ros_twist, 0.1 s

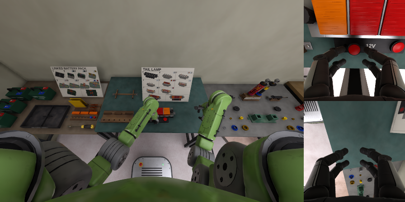R 434 -364 124, 14 -6 -99, 99 -5 14, 28, tips 18 -22 146, 18 22 146, -18 22 147, -18 -22 146. L 421 6 36, -1 1 -100, -2 -100 0, 44, tips 19 30 147, 18 -30 147, -18 -30 147, -18 30 147. Base. Head 0 57. Camera 103 -1 816, 54 0 -84, 0 -100 0

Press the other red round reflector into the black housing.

right_twist: {linear: {x: 0.000, y: 0.000, z: 0.000}, angular: {x: 0.00, y: 0.00, z: 0.00}}
right_gripper: {position: 0.028}
right_thumb: {thumb_x: 0.000, thumb_y: 0.000, thumb_z: 0.000}
right_index: {index_x: 0.000, index_y: 0.000, index_z: 0.000}
right_middle: {middle_x: 0.000, middle_y: 0.000, middle_z: 0.000}
right_ring: {ring_x: 0.000, ring_y: 0.000, ring_z: 0.000}
left_twist: {linear: {x: 0.003, y: 0.001, z: -0.009}, angular: {x: 0.00, y: 0.00, z: 0.00}}
left_gripper: {position: 0.044}
left_thumb: {thumb_x: 0.000, thumb_y: 0.000, thumb_z: 0.000}
left_index: {index_x: 0.000, index_y: 0.000, index_z: 0.000}
left_middle: {middle_x: 0.000, middle_y: 0.000, middle_z: 0.000}
left_ring: {ring_x: 0.000, ring_y: 0.000, ring_z: 0.000}
cmd_vel: {linear: {x: 0.000, y: 0.000}, angular: {z: 0.00}}
head: {pan: 0.00, tilt: 0.00}
